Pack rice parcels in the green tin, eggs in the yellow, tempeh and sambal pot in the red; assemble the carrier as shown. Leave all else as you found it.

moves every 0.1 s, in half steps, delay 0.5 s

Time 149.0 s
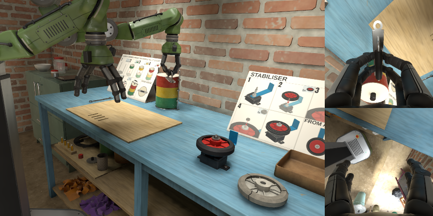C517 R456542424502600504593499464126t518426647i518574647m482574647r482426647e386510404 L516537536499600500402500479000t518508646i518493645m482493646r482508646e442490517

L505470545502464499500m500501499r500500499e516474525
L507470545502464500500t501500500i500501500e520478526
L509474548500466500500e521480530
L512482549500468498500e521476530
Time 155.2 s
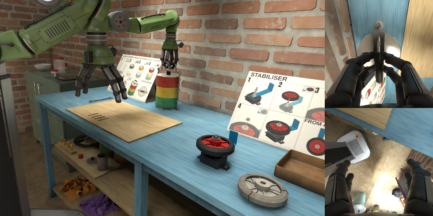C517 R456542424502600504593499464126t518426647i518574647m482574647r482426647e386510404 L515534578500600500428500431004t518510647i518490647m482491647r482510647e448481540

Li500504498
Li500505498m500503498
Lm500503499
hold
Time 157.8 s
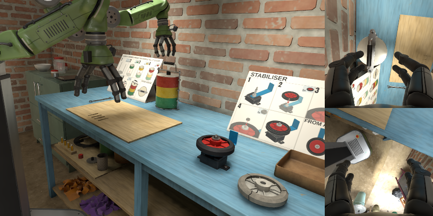C517 R456542424502600504593500464126t518426647i518574647m482574647r482426647e386510404 L507518570522597486440502420070t519543646i518457647m482457646r482543646e434480537

L464490464484482473500e440558468
L465490466486484476500e444556469
L470492472487486478500e452548471
L482496481491490487500e471530482
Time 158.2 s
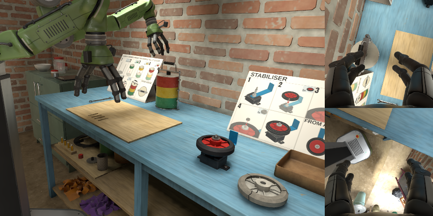C517 R456542424502600504593500464126t518426647i518574647m482574647r482426647e386510404 L500516563542588479452502412070t519543646i518457647m482457646r482543646e420489532

L492500492495496495500
hold
hold
L498498500
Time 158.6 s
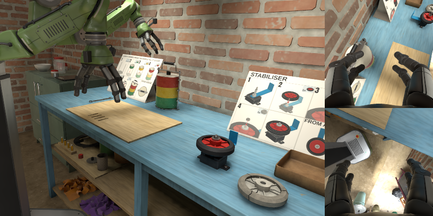C517 R456542424502600504593500464126t518426647i518574647m482574647r482426647e386510404 L494514557558578478463501407070t519543646i518457647m482457646r482543646e408501525

hold
hold
L496498499
hold
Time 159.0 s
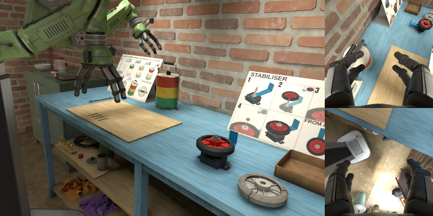C517 R456542424502600504593500464126t518426647i518574647m482574647r482426647e386510404 L494514556560577477464500407070t519543646i518457647m482457646r482543646e406502524

hold
hold
hold
hold
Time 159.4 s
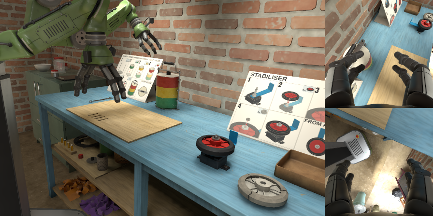C517 R456542424502600504593499464126t518426647i518574647m482574647r482426647e386510404 L494514556560577477464500407070t519543646i518457647m482457646r482543646e406502524

hold
hold
hold
hold
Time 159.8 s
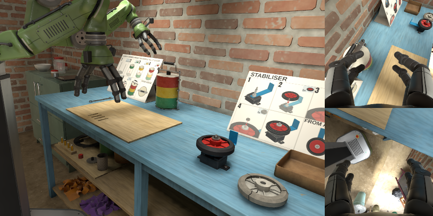C517 R456542424502600504593499464126t518426647i518574647m482574647r482426647e386510404 L494514556560577477464500407070t519543646i518457647m482457646r482543646e406502524

hold
hold
hold
hold
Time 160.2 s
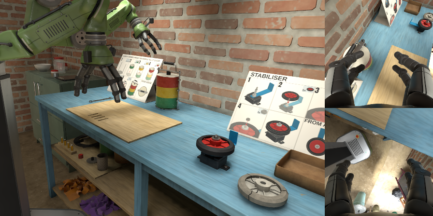C517 R456542424502600504593499464126t518426647i518574647m482574647r482426647e386510404 L494514556560577477464500407070t519543646i518457647m482457646r482543646e406502524

done
